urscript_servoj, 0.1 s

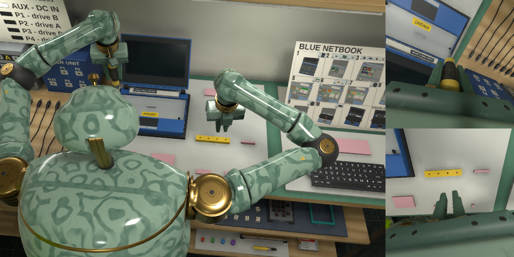R joints 114 66 -79 130 147 -125 99, 411 -272 972, 5 1 -100, 17 -99 0, 13. L joints 113 21 -76 82 148 -139 -53, 560 102 1019, 1 1 -100, -20 98 1, 29. Torso joints 205. Base. Camera -251 -205 1842, 60 2 -80, 8 -100 3
servoj([1.9911, 1.1589, -1.3864, 2.2671, 2.5632, -2.1843, 1.7328]) # right
rq_move(225) # right
servoj([1.9726, 0.3712, -1.3183, 1.4251, 2.5912, -2.4315, -0.9244]) # left
rq_move(188) # left
set_torso([0.205])
set_base([0.000, 0.000, 0.0000])

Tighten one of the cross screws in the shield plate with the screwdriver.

servoj([1.9934, 1.1587, -1.3860, 2.2668, 2.5656, -2.1859, 1.7338]) # right
servoj([1.9606, 0.3686, -1.3064, 1.4233, 2.5885, -2.4427, -1.1220]) # left
rq_move(254) # left
set_base([0.000, 0.000, -0.0002])
